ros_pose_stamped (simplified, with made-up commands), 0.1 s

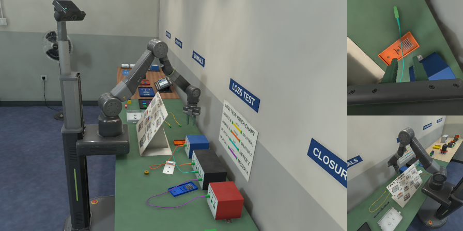R 588 100 149, 0 0 -100, 85 -53 0, 30. Base. Camera 115 -1559 923, 19 90 -39, 98 -18 6
pose: {position: {x: 0.5885, y: 0.1001, z: 0.1495}, orientation: {x: 0.874, y: 0.486, z: 0.000, w: 0.002}}
gripper: {position: 0.0300}
base: {forward: 0.0000, left: 0.0000, turn_left: 0.000}

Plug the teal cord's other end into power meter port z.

pose: {position: {x: 0.6038, y: 0.1404, z: 0.1166}, orientation: {x: 0.857, y: 0.516, z: 0.000, w: 0.002}}
base: {forward: 0.0000, left: 0.0001, turn_left: 0.000}
